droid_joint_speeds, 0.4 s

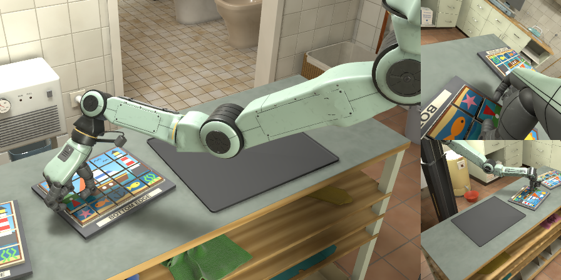R joints -7 49 43 36 -81 -70, 744 211 23, -6 1 -100, 24 97 0, 26, tips 22 26 129, 22 86 131, 8 54 76, -14 51 67. Torso joints 625. Base. Camera -22 860 891, 41 -71 -57, -85 -52 4

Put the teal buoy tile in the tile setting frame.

[0.00, 0.02, -0.06, 0.00, 0.03, -0.03, 0.91, 0.000, 0.000, 0.000, 0.000, 0.000, 0.000, 0.000, 0.000, 0.000, 0.000, 0.000, 0.000, 0.000, 0.000, 0.000, 0.000]
